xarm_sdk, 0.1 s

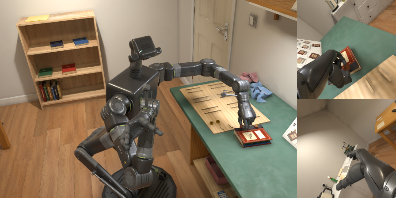R 381 -480 391, 78 -62 4, -62 -78 0, 96, tips 15 -12 123, 21 106 124, 4 106 125, -13 107 122, -28 104 102. L 590 179 43, 0 0 -100, -60 80 0, 9, tips 17 -29 106, 18 -63 108, 7 -45 65, -10 -42 57, -22 -41 52. Base. Camera 758 -1066 955, -44 74 -51, 88 48 -6
right.set_servo_cartesian([380.9, -480.2, 390.6, 1.1, -87.8, 140.3])
right.set_gripper_position(850)
right.move_thumb(14.9, -12.0, 123.1)
right.move_index(21.1, 105.7, 124.2)
right.move_middle(3.9, 106.2, 125.3)
right.move_ring(-12.6, 106.7, 121.6)
right.move_little(-28.1, 104.4, 102.2)
left.set_servo_cartesian([589.7, 179.0, 42.8, -179.9, 0.2, -143.1])
left.set_gripper_position(83)
left.move_thumb(16.7, -29.4, 106.4)
left.move_index(17.9, -62.8, 108.2)
left.move_middle(6.7, -44.8, 64.8)
left.move_ring(-9.7, -42.4, 57.1)
left.move_little(-21.8, -41.2, 52.0)
base.move(0.0, 0.0, 0.0)

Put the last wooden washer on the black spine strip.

right.set_servo_cartesian([380.8, -480.3, 390.6, 0.5, -87.8, 140.8])
left.set_servo_cartesian([589.6, 178.9, 37.7, -179.9, 0.2, -143.1])
left.set_gripper_position(47)
left.move_thumb(16.0, -30.7, 105.4)
left.move_index(18.8, -57.6, 105.8)
left.move_ring(-9.8, -42.5, 56.8)
left.move_little(-21.2, -40.4, 52.6)
